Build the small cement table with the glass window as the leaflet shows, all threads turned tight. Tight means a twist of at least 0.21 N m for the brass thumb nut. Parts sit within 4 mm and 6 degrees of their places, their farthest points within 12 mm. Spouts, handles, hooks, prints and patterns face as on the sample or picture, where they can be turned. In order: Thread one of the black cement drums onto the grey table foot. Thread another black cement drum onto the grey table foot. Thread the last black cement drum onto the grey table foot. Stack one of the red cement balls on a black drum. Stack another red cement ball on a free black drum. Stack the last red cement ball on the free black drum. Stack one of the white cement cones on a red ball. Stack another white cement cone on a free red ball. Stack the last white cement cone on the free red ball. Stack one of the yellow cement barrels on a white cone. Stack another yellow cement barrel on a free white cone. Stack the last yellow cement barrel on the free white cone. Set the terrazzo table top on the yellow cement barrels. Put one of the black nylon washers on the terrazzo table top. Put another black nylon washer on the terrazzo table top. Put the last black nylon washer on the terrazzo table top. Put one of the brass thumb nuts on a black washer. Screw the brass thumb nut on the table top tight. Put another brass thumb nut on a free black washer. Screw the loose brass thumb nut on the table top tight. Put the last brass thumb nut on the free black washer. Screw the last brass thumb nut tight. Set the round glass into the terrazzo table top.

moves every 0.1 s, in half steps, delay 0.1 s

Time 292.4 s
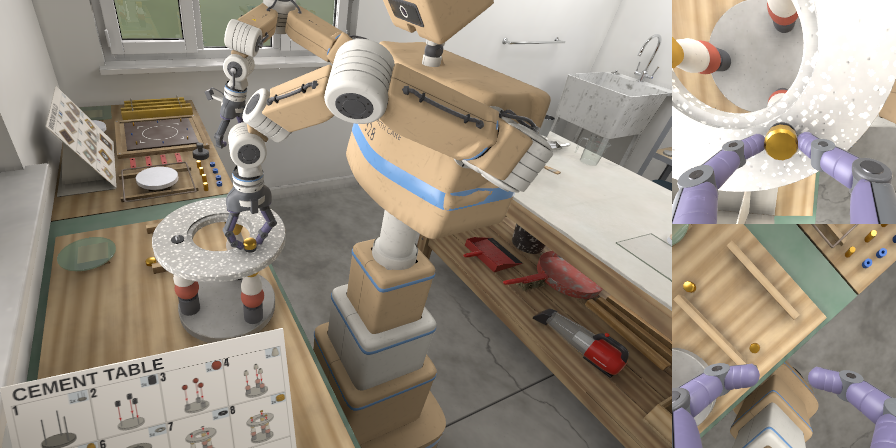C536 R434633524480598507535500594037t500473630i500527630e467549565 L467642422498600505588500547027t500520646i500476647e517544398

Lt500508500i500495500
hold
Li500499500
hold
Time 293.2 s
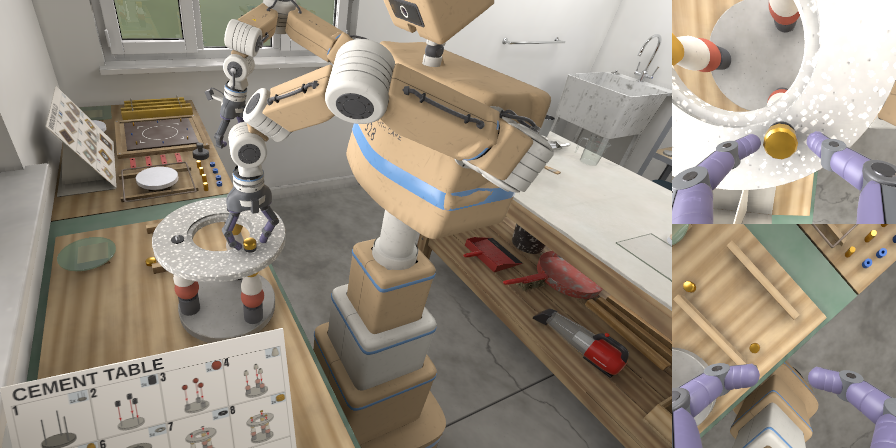C536 R434633524480598507535500594037t500473630i500527630e467549565 L467642423498600505581499559040t500528646i500472647e516545397

L503498498502392496500
L503498498502386493500
L504496499504390495500
L504496499504386495500
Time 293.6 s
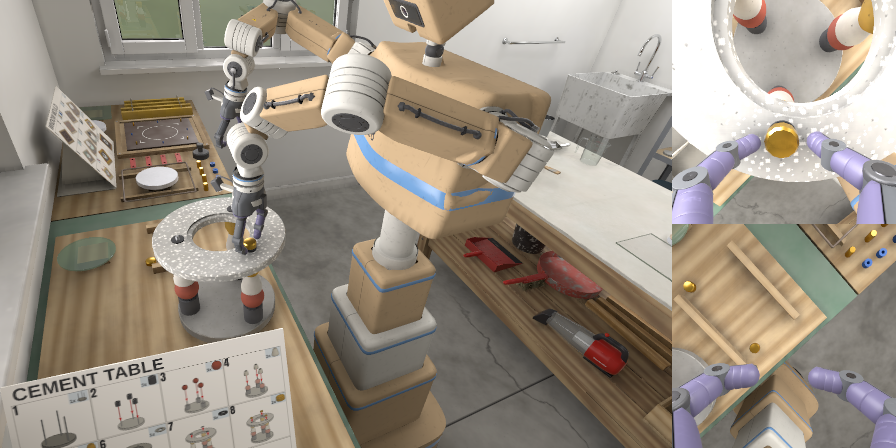C536 R434633524480598507535500594037t500473630i500527630e467549565 L467642422497600505504495600040t500528646i500472647e515549394

L504498499501388494500
L504498499501388494500
L504498499502388496500
L504498499504388495500
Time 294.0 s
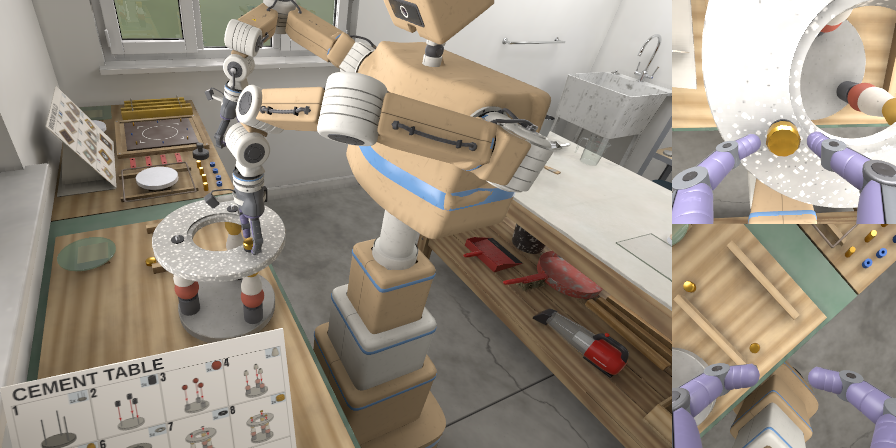C536 R434633524480598507535500594037t500473630i500527630e467549565 L467642423497600505437495578040t500528646i500472647e514554392

L506498498504386495500
L504498499502390493500e498510507
L504498499502386493500e498502511
L504496499501386494500e500498507
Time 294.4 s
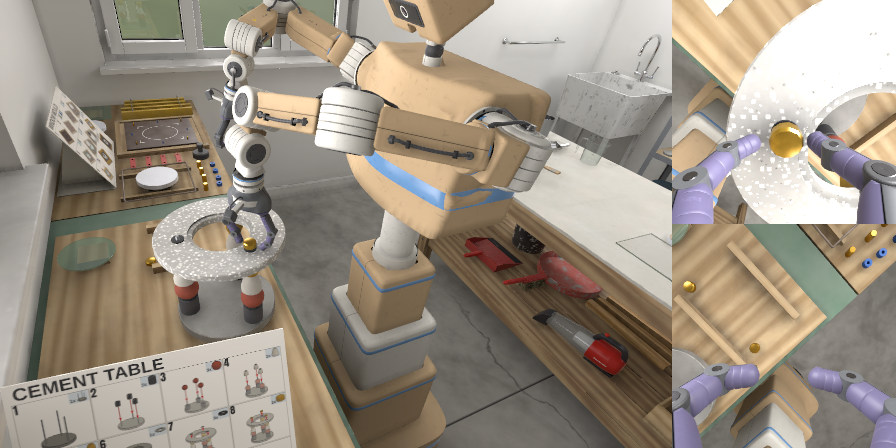C536 R434633524480598507535500594037t500473630i500527630e467549565 L467642423498600505400498497040t500528646i500472647e513557391

L504498499502388496500e499502506
L503498498504386495500e499500506
L503498498504386495500e499500506
L503496498504386495500
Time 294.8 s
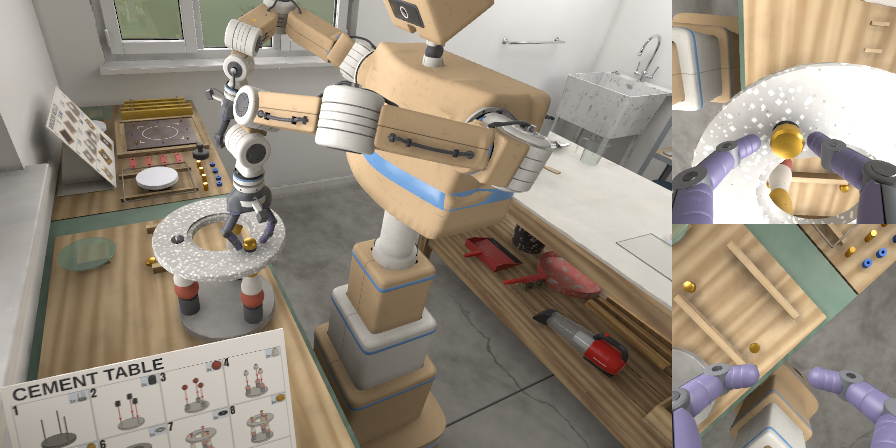C536 R434633524480598507535500594037t500473630i500527630e467549565 L467642422498600505427501431040t500528646i500472647e514556391

L504498499502388493500e499504506
L506498498502386493500e499500508
L506496501501386494500e499502508
L504498499502388496500e499502506
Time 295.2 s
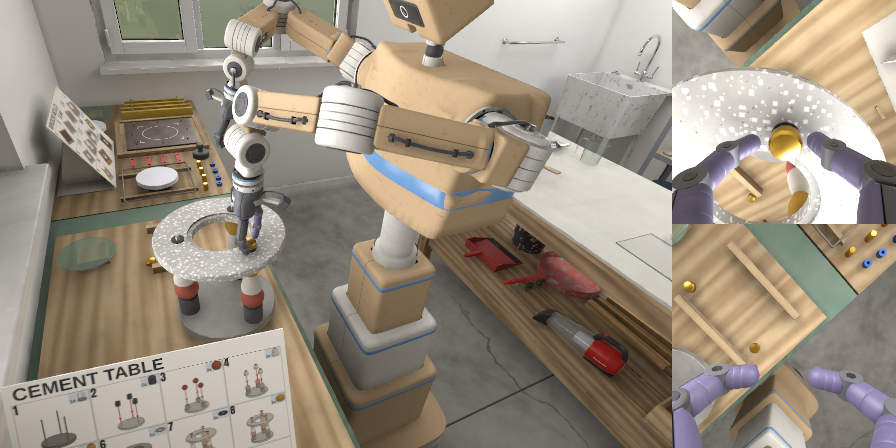C536 R434633524480598507535500594037t500473630i500527630e467549565 L467642422498600504502504400040t500528646i500472647e513557392

L504498499504390495500e500502503
L506498498504388495500e500502503
L506498498504388495500e499500506
L504498499504386495500
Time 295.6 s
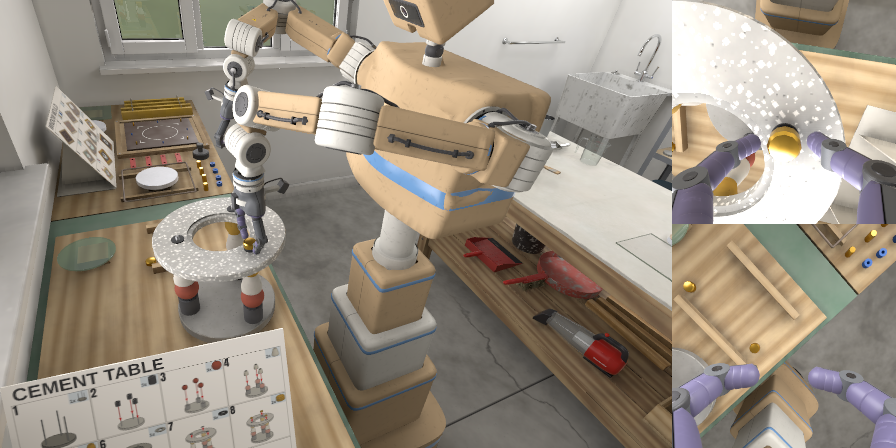C536 R434634524480598507535500594037t500473630i500527630e467549565 L467642422498600505574505433040t500528646i500472647e513557391

L503496498504388495500e498506504
L506498498504394495500e499498506
L504498499500432497500
L504498499500472500500
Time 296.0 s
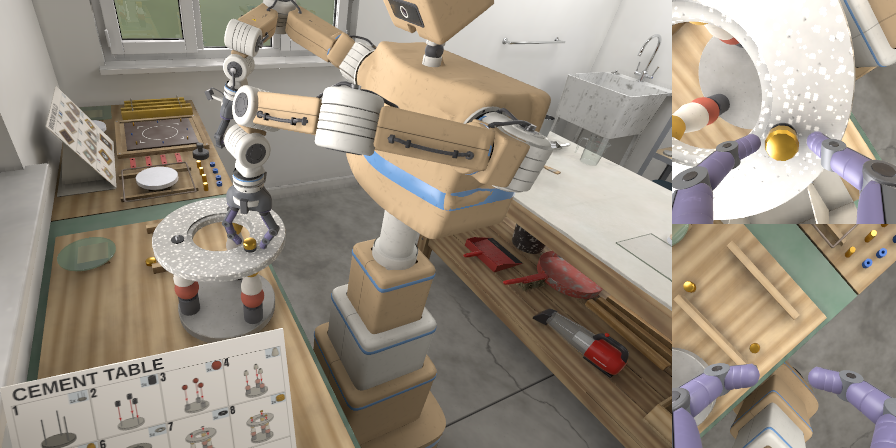C536 R434633524480598507535500594037t500473630i500527630e467549565 L467642422498600505600503495040t500528646i500472647e513557391

hold
hold
Lt500496501i500506500
hold
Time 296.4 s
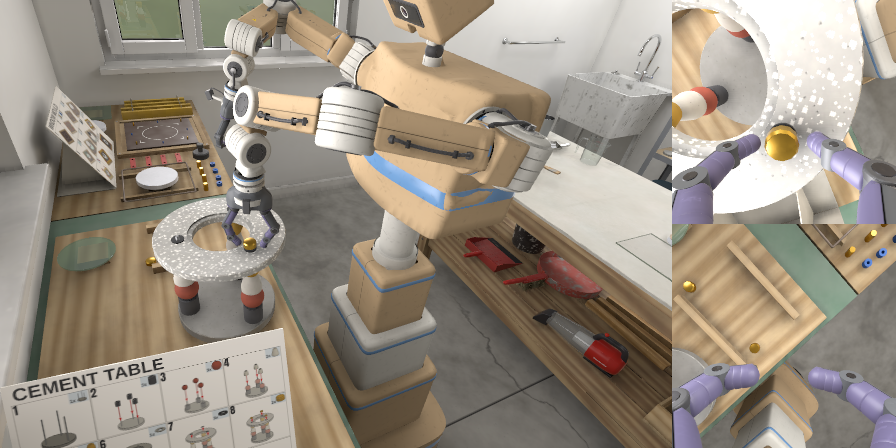C536 R434633524480598507535500594037t500473630i500527630e467549565 L467642422497600505600503498038t500527646i500473647e513557391

Lt500495500i500506500
Li500503500
Lt500494498i500509497
Lt500488496i500519493
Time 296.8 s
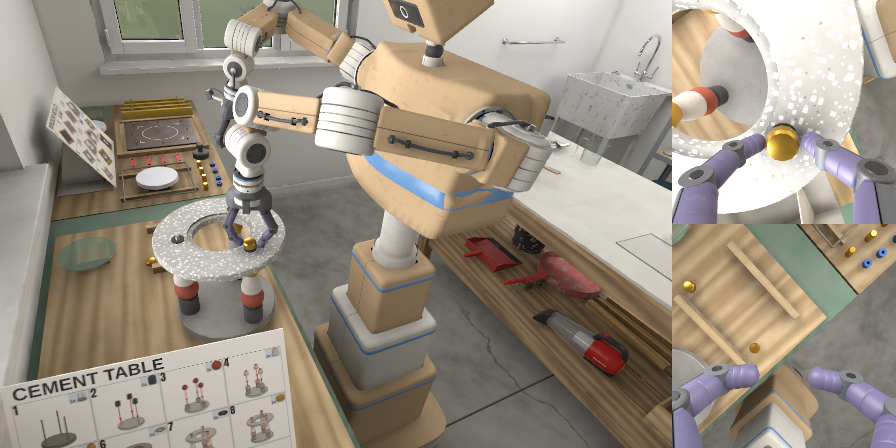C536 R434633524480598507535500594037t500473630i500527630e467549565 L467642422497600505600503498028t500522646i500477647e513557391

Lt500483493i500526488
L506496498t500487495i500523491
Lt500486495i500524491
hold
L506496498500508500500i500525490
L506496498498546501500i500524490
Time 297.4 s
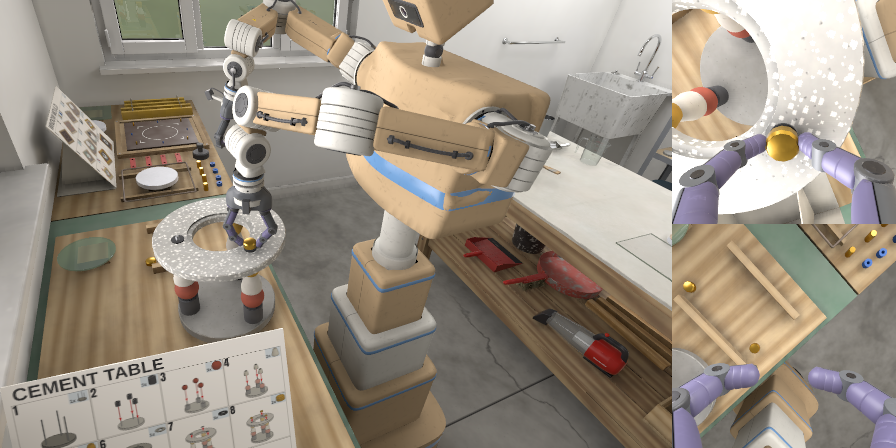C536 R434633524480598507535500594037t500473630i500527630e468549565 L467642422497600505600503495024t500519645i500479646e513557391

L506496498498588504500t500487495i500523491
L506496498498610507500t500488496e504474512
L504496499498614507500i500522492
L504496499496612505500
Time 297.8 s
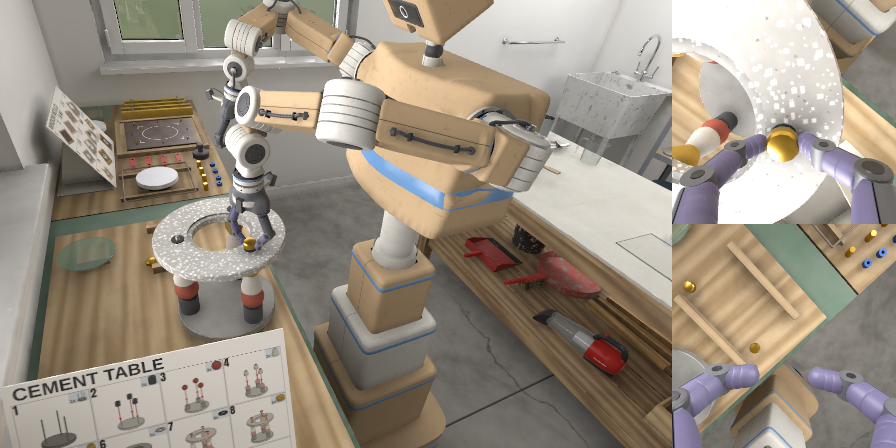C536 R434633524480598507535500594037t500473630i500527630e468549565 L467642422497600505579505439024t500519645i500479646e514552392

L504496499498612504500t500488496i500521492
L504496499498614504500t500489496i500519493
L506496501499612506500t500489496i500518493e500496507
L506496501498612507500t500490496i500517494e498506501
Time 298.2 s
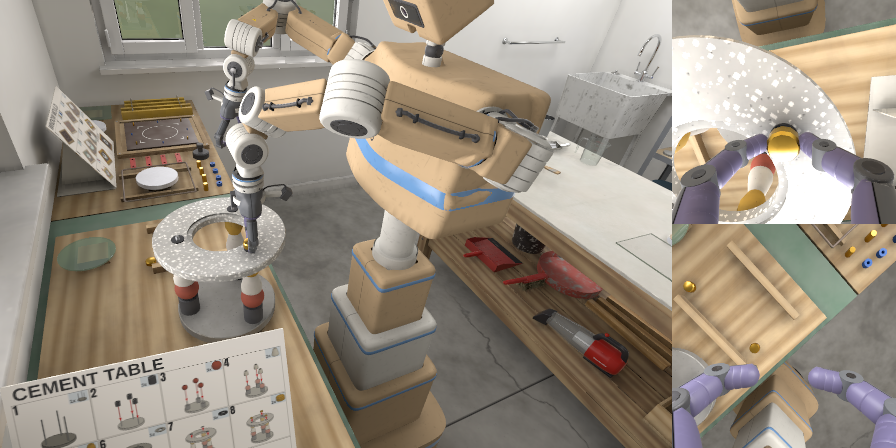C536 R434633524480598507535500594037t500473630i500527630e468549565 L467642422498600504509504400024t500520646i500480646e515549394

L506496501498614507500i500515494
L504496502499612506500i500514495e498504504
L504496502499612506500e497506502
L506496501499614506500e498504504
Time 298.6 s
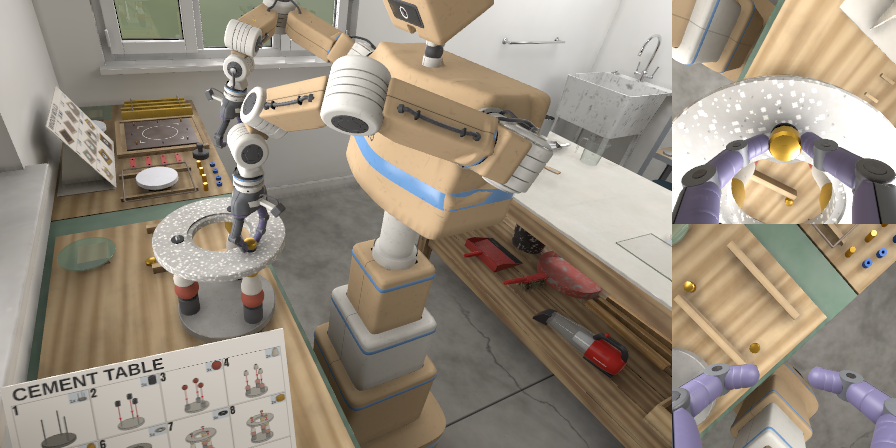C536 R434633524480598507535500594037t500473630i500527630e468549565 L467642422498600505434502425025t500522646i500481646e515549394

L506496501498616507500e499502506
L505496504498614507500e498506504
L505496504498614507500e498504504
L507496502499612506500e498502504
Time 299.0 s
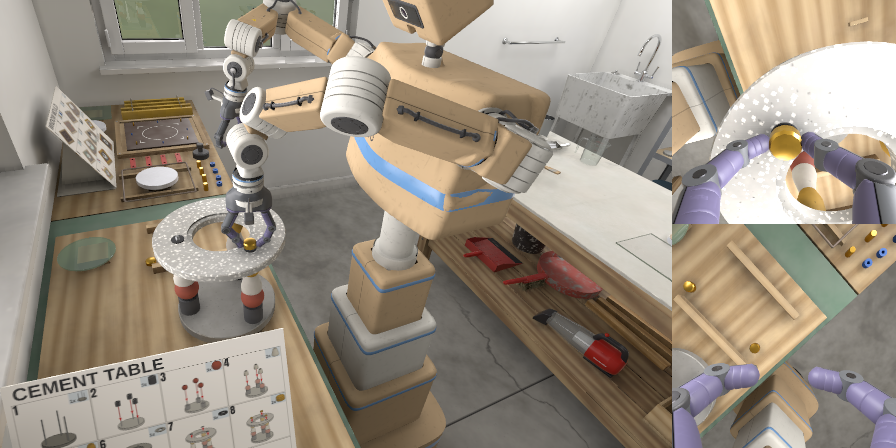C536 R434633524480598507535500594037t500473630i500527630e468549565 L467642422498600504400498500025t500522646i500481646e515549394

L507496502498612504500e498506504
L507496502498614507500e496506505
L508496504498612507500t500487496i500514495e498504504
L507496502499610506500e498504504
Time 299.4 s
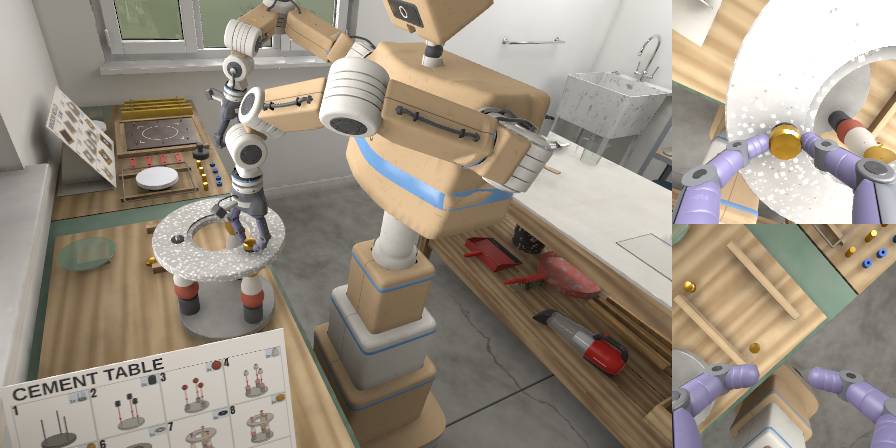C536 R434634524480598507535500594037t500473630i500527630e468549565 L467642422497600504440495580025t500522646i500481646e515549394

L508496504499612506500e498504504
L510496503499612506500e498504501
L508496501498614504500e498506504
L508496501498612504500
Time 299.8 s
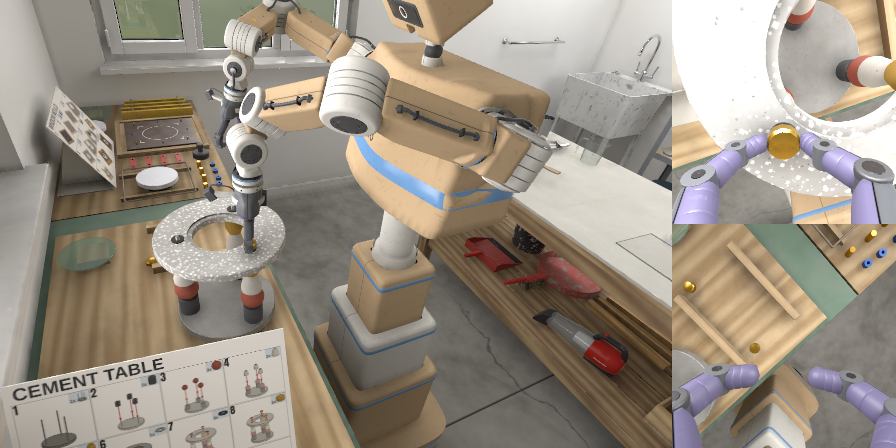C536 R434634524480598507535500594037t500473630i500527630e468549565 L466642422497600504508496600025t500520646i500479646e515549394

L510496500498604504500t500490496i500515495
L509496498500568503500e501498504
Lt500492497i500515495
hold
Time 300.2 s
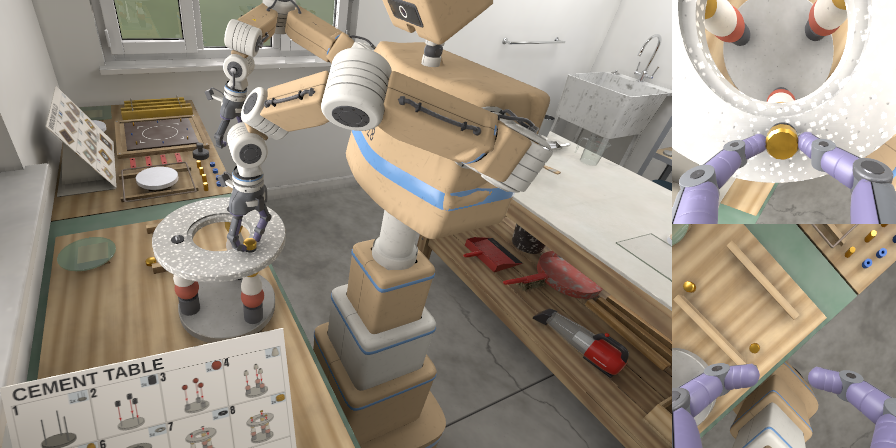C536 R434634524480598507535500594037t500473630i500527630e468549565 L467642422498600505563498577025t500519646i500478647e516547395

hold
Lt500494498i500512497
L507496500500500500500t500498499i500504499
Lt500501500i500499500
Lt500503500i500497500
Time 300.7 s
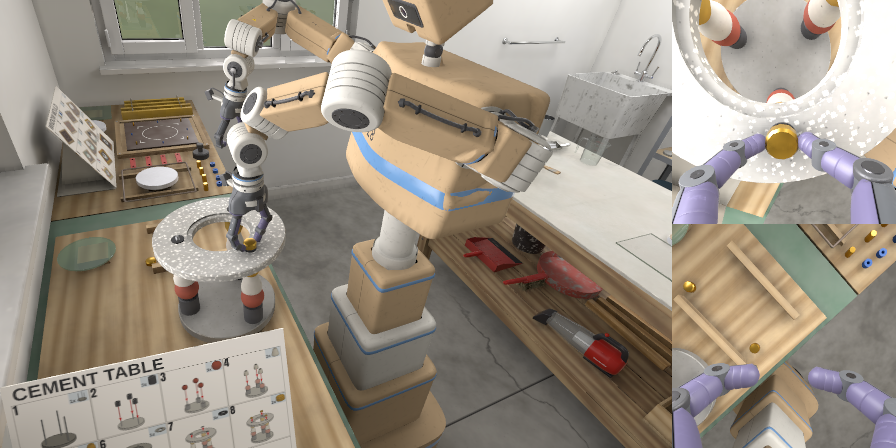C536 R434633524480598507535500594037t500473630i500527630e468549565 L467642423498600505564498577027t500520646i500476647e516547395

Lt500505500i500496500
Lt500507500i500496499
L503498498
Li500499499
